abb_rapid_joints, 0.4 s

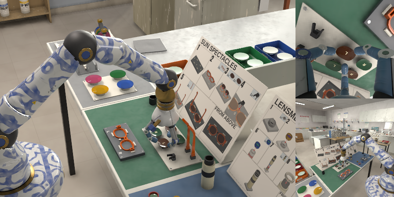R joints -2 45 4 85 -3 51 -93, 593 43 26, 0 1 -100, -16 99 1, 49, tips 0 -32 134, 28 17 135, -28 16 135. Torso joints 541. Base. Camera 96 -1145 1033, 29 79 -54, 94 -35 -1
MoveAbsJ [-1.8,44.7,3.9,84.8,-3.1,50.7,-92.6], vmax, fine, tool0;
g_MoveTo 48.6;
Set_thumb [0.0,-31.8,134.4];
Set_index [28.2,16.5,135.4];
Set_middle [-28.1,16.2,135.2];
Set_torso [541.1];
Set_base [0.0,0.0,0.0];

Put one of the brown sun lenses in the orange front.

MoveAbsJ [-1.7,45.6,3.9,85.4,-3.2,49.3,-92.6], vmax, fine, tool0;
g_MoveTo 46.6;
Set_thumb [0.0,-30.4,133.4];
Set_index [26.9,15.5,133.4];
Set_middle [-26.9,15.1,133.2];
Set_base [0.1,0.2,0.0];
